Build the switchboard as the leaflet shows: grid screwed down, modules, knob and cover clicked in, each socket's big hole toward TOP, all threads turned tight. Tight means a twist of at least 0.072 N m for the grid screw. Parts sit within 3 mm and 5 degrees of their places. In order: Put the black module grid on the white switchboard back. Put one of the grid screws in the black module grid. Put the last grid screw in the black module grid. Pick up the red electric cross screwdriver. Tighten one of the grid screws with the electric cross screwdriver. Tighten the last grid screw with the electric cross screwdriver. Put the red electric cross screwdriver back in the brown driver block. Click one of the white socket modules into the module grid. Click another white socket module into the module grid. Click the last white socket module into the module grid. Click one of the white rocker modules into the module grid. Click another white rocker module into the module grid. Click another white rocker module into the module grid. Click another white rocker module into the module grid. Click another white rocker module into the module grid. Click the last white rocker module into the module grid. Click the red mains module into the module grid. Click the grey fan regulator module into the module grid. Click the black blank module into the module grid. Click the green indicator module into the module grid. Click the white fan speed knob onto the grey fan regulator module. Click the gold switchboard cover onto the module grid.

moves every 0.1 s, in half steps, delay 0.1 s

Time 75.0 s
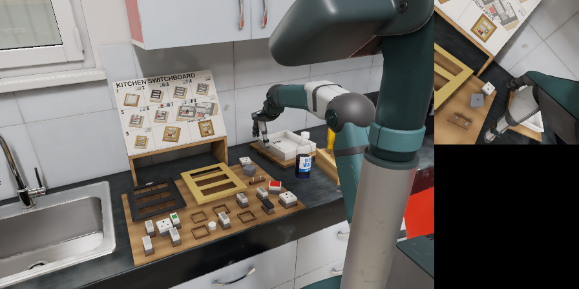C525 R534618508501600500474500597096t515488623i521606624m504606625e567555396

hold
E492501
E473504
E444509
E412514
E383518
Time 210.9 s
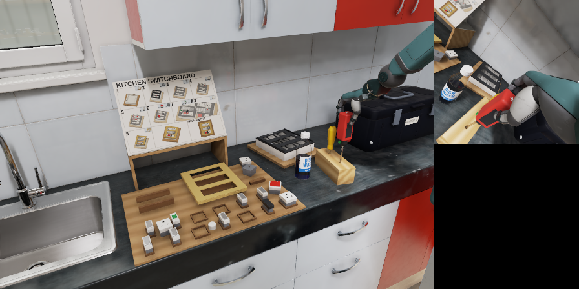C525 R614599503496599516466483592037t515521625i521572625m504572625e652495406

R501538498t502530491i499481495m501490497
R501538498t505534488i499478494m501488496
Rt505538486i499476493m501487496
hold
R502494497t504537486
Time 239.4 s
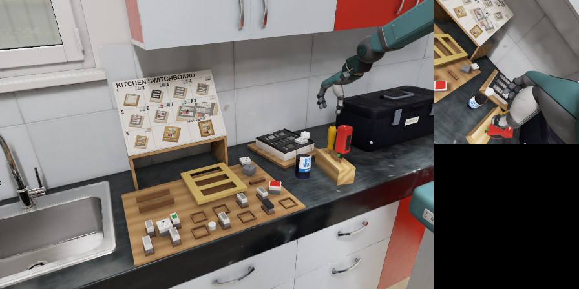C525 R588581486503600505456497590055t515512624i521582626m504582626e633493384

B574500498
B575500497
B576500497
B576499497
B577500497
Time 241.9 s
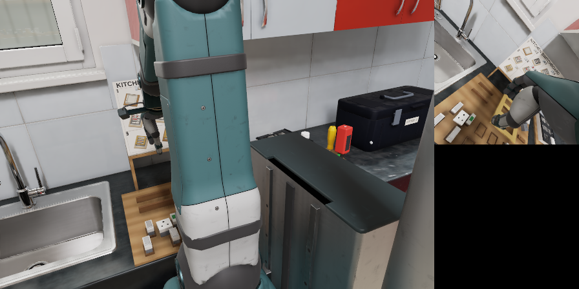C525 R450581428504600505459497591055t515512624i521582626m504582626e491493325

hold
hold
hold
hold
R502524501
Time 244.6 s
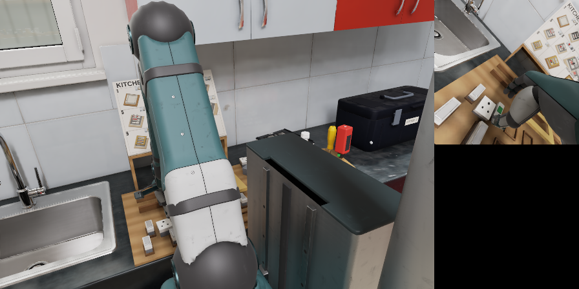C525 R448639430504600504459497591055t515512624i521582626m504582626e475508365

R490526496
hold
hold
hold
hold
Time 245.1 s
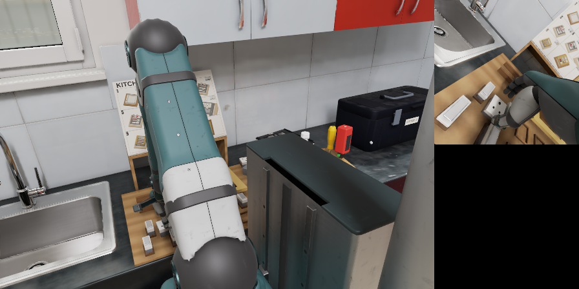C525 R445646429503600504458497591055t515512624i521582626m504582626e472513370

R500500500500500500500
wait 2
R499514502
R499528502
R500534500
R501530498
R501518498
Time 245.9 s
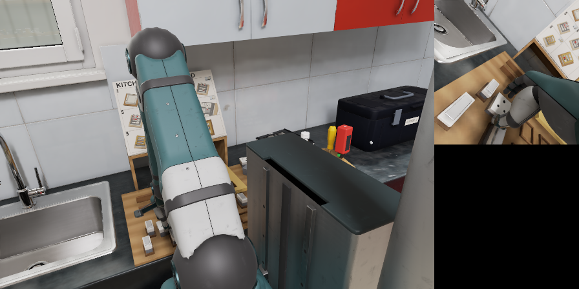C525 R445651430503600504458498591055t515512624i521582626m504582626e471516373

R500506500
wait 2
Rt500510500i500490500m500494500
hold
Rt500504500i500495500m500494500
Rt500498500m500494500
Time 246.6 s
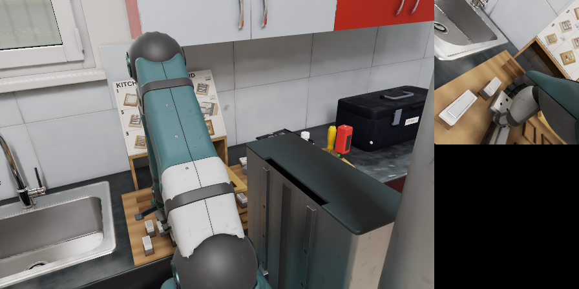C525 R445653430503600504458497591044t515518625i521575626m504578626e470518375

Rt500503499i500496499m500499499
Rt501509499i500493499m500499499
Rt501515498i500491499m500498499
hold
Rt501514497i499490498m501496499
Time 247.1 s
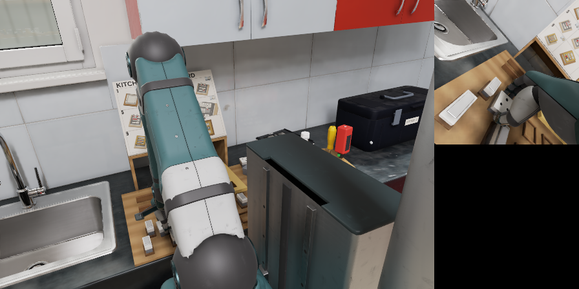C525 R445653430503600504458497591041t515518624i521574626m504575625e470518375

Ri499489498m501495499
R500496500
R500488500
R500474500
R500456500
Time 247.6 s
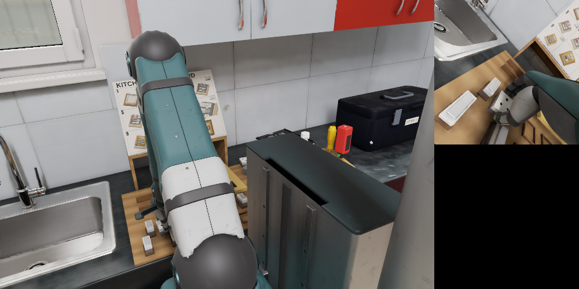C525 R445652430503600504458497591040t515519624i521573626m504574625e471517374

R498440499
R493426500
R472432504500494500500
R435454510500488500500
R409476515500482500500
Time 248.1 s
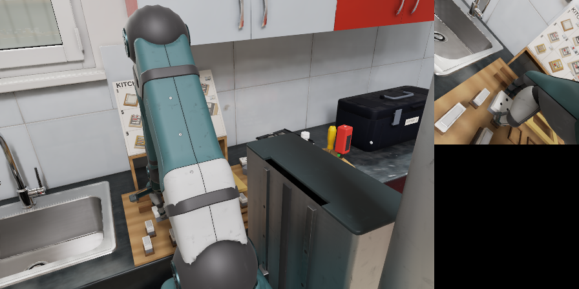C525 R443636430503600505456497590040t515519624i521573626m504574625e474508363

R395488515500480500500
R389492512500480500500
R388494506500482500500
R387494501501482503500
R387494496502482501500
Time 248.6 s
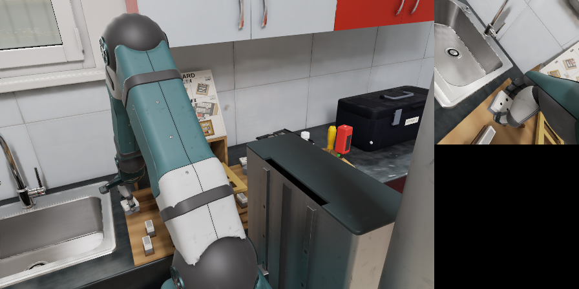C525 R417633433503600505442498581040t515519624i521573626m504574625e464511364

R389492490500482500500
R388492483500482500500
R390492477502482501500
R391492471502482501500
R392492466500482500500
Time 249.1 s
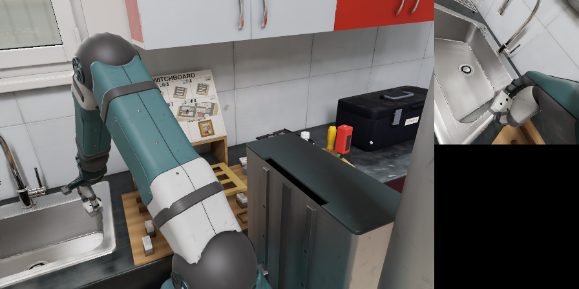C525 R388631431502600505429498570040t515519624i521573626m504574625e453517363

R395492461500482500500
R396492455501482503500
R399490450501484503500
R402492445500484500500
R404490443500482500500
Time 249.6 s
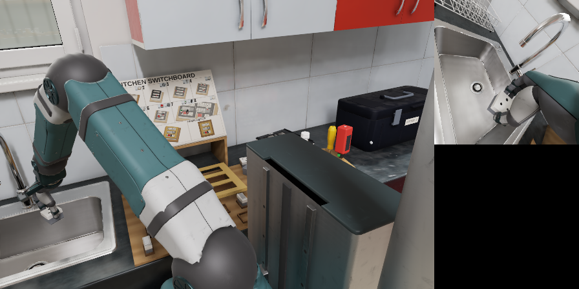C525 R361629421501600505418498558040t515519624i521573626m504574625e441523360

R407490441502484501500
R412492441501484503500
R424492448499486502500t502514498i500490498m499497499
R441494462500490500500
R464496475
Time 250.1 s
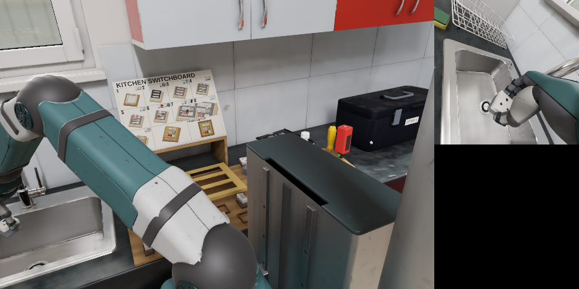C525 R338627406500600505411498545040t515519624i521573626m504574625e432530355

R484496488
R496498495
hold
R499500497500500500500
hold
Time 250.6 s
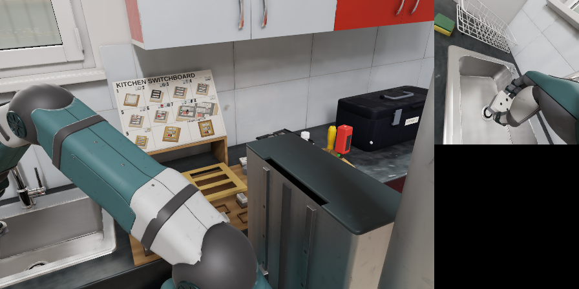C525 R334626403500600505410498543040t515519624i521573626m503574625e429532354

R500500500
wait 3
B499500500
B495500500
B488500500
B482500501
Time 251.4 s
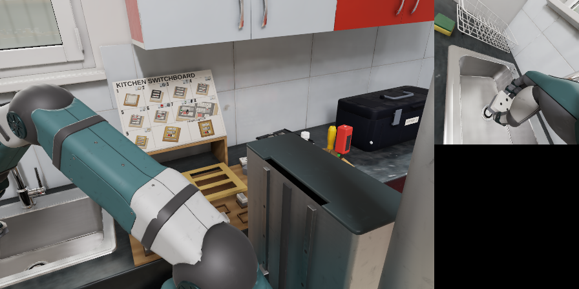C525 R334626403500600505410498543040t515519624i521573626m503574625e430532354

B476500502
B470500502
B464500502
B458500502
B453500503
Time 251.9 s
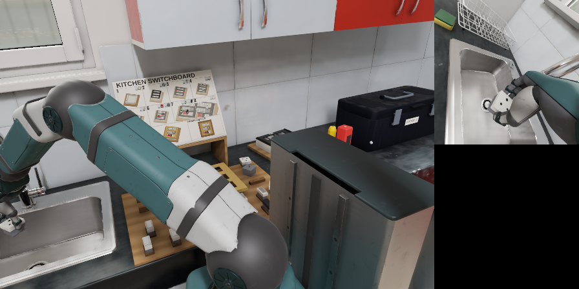C525 R346626408500600505410498543040t515519624i521573626m503574625e443532359

B449500503
B444500503
B440500503
B436500504
B433500504
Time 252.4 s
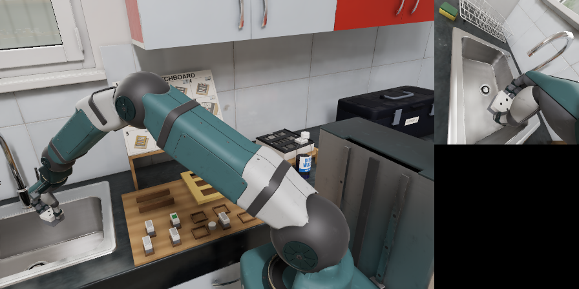C525 R371626417500600505409498542040t515519624i521573626m503574625e468532369

B430500504
B428499504
B426499505
B425500503
B424500502
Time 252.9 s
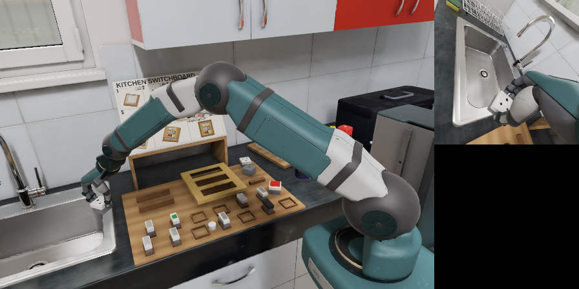C525 R404626428500600505408498540040t515519624i521573626m503574625e502532382

B423500504
B424499505
B426499504
B427500503
B428500502
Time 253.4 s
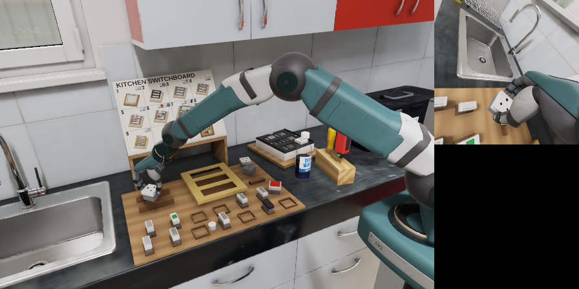C525 R440626442500600505408498539040t515519624i521573626m503574625e538532397

Rt500514498m501497500 B431500504
B434500504
B437500503
B441500504
B445500504
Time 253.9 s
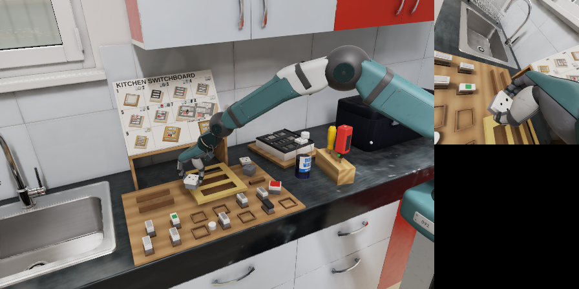C525 R472626455500600505408498538040t514519624i521573626m504575626e570532411

B450500503
B455500503
B461500502
B466500502
B472500501
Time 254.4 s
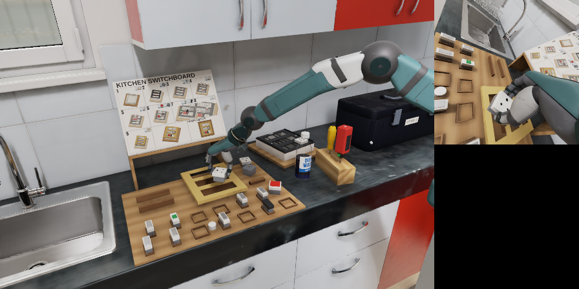C525 R494626465500600505407498537040t514519624i521573626m504575626e593532421

Rt502514498 B477500501
B484500501
B490500501
B496500499
B500500494
